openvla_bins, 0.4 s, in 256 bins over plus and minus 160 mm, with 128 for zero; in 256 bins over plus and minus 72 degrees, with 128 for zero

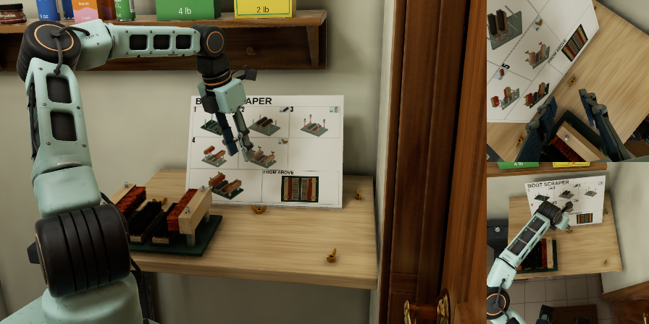R -10 -31 1256, 25 82 52, 66 24 -71, 47. Base. Camera 1414, -5 -94 -35

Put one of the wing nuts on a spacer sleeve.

148 191 163 137 162 124 86 128 128 128
